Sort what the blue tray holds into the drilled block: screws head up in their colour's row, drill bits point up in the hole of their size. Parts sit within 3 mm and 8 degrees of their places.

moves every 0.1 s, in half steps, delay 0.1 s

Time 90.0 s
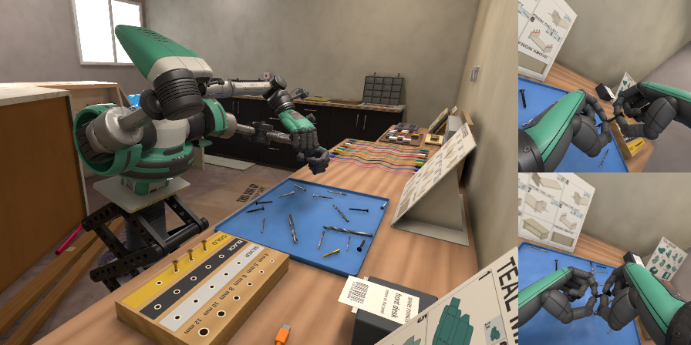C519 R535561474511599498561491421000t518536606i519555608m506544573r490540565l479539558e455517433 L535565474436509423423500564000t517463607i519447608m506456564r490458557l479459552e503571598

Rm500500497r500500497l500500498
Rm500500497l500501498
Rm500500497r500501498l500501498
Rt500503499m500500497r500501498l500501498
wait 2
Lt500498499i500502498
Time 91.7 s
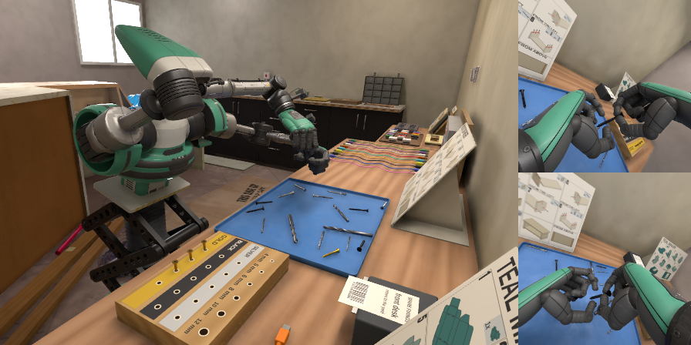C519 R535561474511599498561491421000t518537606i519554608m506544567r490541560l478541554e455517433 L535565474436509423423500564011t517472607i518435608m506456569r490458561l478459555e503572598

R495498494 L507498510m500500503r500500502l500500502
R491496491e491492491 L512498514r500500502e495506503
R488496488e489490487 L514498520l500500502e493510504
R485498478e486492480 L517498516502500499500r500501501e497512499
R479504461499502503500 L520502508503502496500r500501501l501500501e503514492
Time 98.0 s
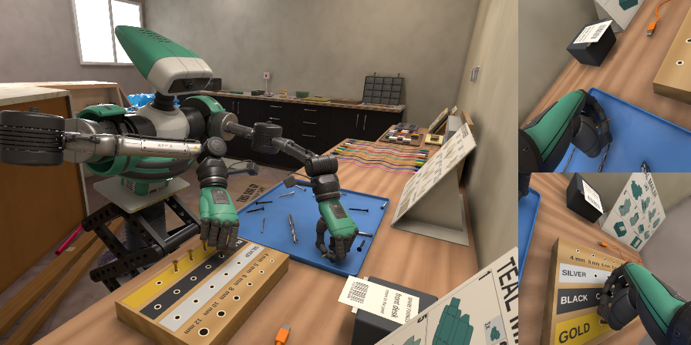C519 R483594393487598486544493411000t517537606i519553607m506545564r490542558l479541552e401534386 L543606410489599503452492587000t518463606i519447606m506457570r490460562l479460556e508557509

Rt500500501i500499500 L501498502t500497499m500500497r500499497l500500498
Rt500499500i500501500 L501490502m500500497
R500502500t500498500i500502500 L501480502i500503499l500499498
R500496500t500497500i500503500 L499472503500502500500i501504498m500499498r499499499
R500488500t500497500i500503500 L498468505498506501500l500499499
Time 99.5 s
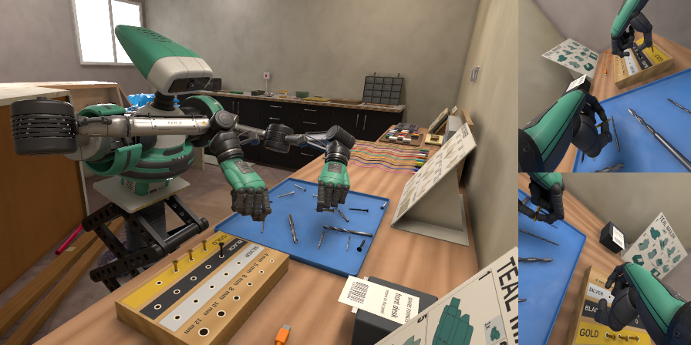C519 R498581410495599489577497436011t517528606i517566607m506544574r490540566l479539559e406530388 L541585434487597478526525593000t518462606i519447607m506456565r490458557l478459552e519563537

R579456588512438492500e543488514 L489462581446540464500
R579458588513436494500e547496514 L488464580447534457500
R581458587514436493500e554498518 L489464577449528452500
R581458587514438493500 L488468575453522445500
R583458586513438491500 L487466573457518441500
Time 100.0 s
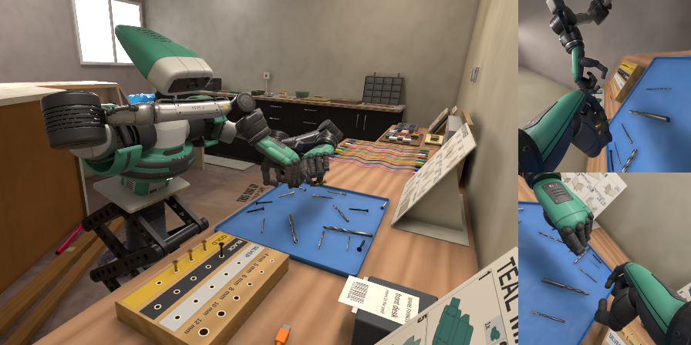C519 R519570433503600499599497484011t517528606i517566607m506544574r490540566l479539559e418527392 L539575453507579439564543564000t518462606i519447607m506456565r490458557l478459552e518574562

R583458586512438492500 L488470571462514436500
R582460584512438492500 L490470565467512434500
R579462582513440494500e585520549 L490474561472510434500e465502578
R569468571513448494500 L491476554480508441500
R554472556509458496500 L492482542486506453500
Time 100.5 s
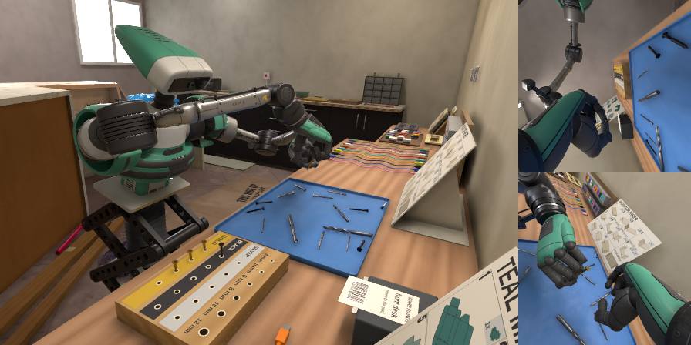C519 R538560454505599512593492535011t517528606i517566607m506544574r490540566l479539559e437531401 L538567469535545418587516546000t518462606i519447607m506456565r490458557l478459552e510579584

R537482538506472495500 L495486527491506469500
R521490521503484496500 L497492513496504482500
R509496509502494499500 L500496504498502492500
hold
hold
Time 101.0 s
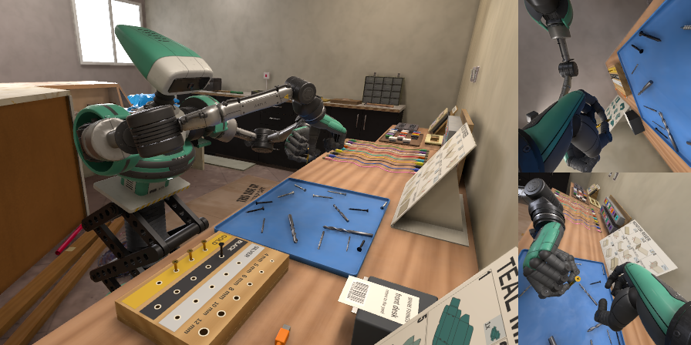C519 R545557461504599516585488551011t517528606i517566607m506544574r490540566l479539559e448534410 L537564473540532414590500543000t518462606i519447607m506456565r490458557l478459552e506578591

L498500501
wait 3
R496502509
R491504518503500501500
R487508531504500503500
R482510540503500505500
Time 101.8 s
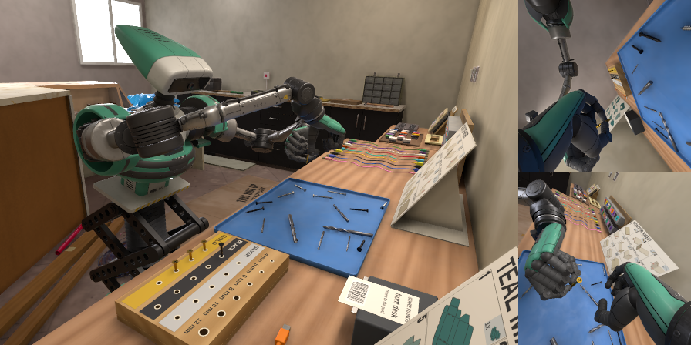C519 R545557463504599517585488551011t517528606i517566607m506544574r490540566l479539559e448534410 L537564474540533414590501543000t518462606i519447607m506456565r490458557l478459552e506578592

R478514549502498504500
R477514547e497492499
R479512539501500502500
R483508529
R491506518
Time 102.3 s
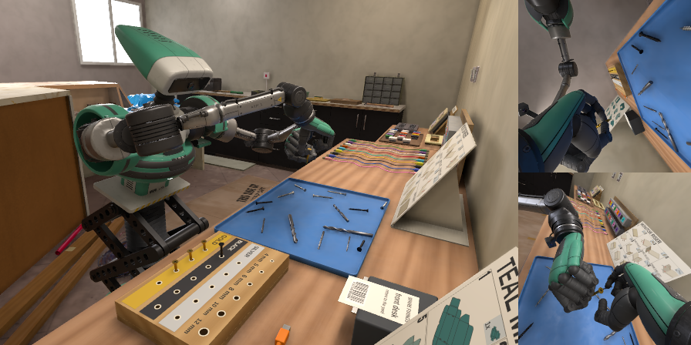C519 R540560473501598518585489551011t517528606i517566607m506544574r490540566l479539559e447533410 L537564474540533414590501543000t518462606i519447607m506456565r490458557l478459552e506578591

R495504507
hold
hold
R500500500
hold
hold
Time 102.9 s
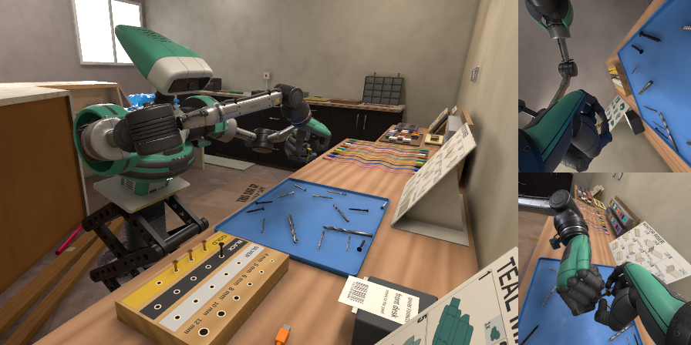C519 R538561476501598518586490551011t517528606i517566607m506544574r490540566l479539559e447533410 L537564474540533414590501543000t518462606i519447607m506456565r490458557l478459552e506578592

R500500500t500504501i500496501
R500502500
Rt500504500i500495500
Rt500503500i501494500
Ri501494500
Rt500502500i501495500
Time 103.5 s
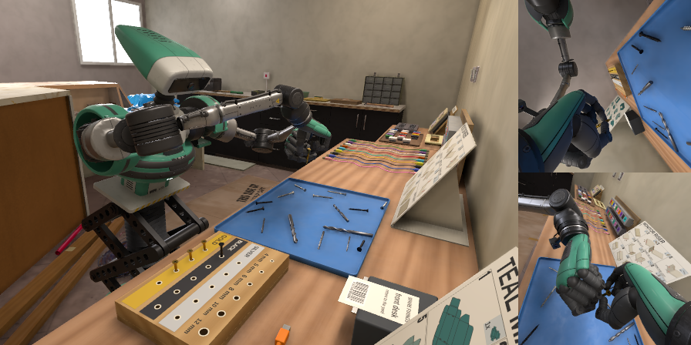C519 R538562476501598518586490551004t517533606i518560608m506544574r490540566l479539559e447533410 L537564474540533414590501543000t518462606i519447607m506456565r490458557l478459552e506578592

Rt500502500i500494500
Rt500503500i500495500
Rt500503500i500495499
Rt500499499i500498498
Rt501501498i501497497m500500498r500501498l500501498
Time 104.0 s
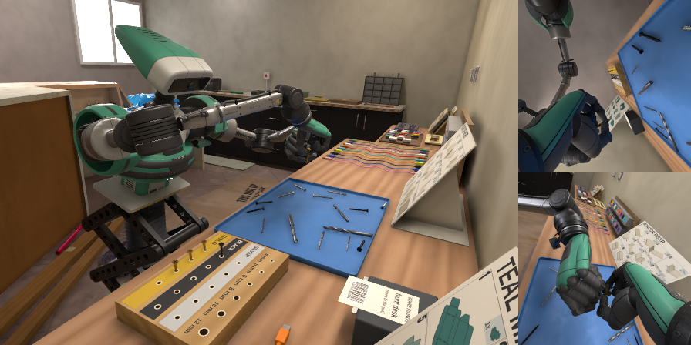C519 R538562476501598518586490551000t517536607i519553609m506544574r490540566l479539559e447533410 L537564474540533414590501543000t518462606i519447607m506456565r490458557l478459552e506578592

Rm500500497r500500497l501500497
Rt501504499i501497499m500500497l501500497
Rt500503499m500500497r500500497l501500497
Rm500500497r500500497
Rm500500497r500500497
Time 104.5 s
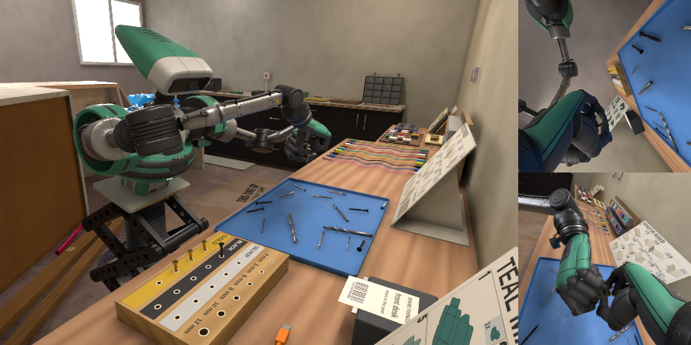C519 R538562476501598518586490551000t518535606i520553608m507544570r490540563l479539556e447533410 L537564474540533414590501543000t518462606i519447607m506456565r490458557l478459552e506578591

Rt500503499m500500497r500501498l500501499 Lt500499500
Li500501499
Lt500501500i500499500
Rr499501499l500501499 Lt500502500i500498500
Lt500503500i500498500
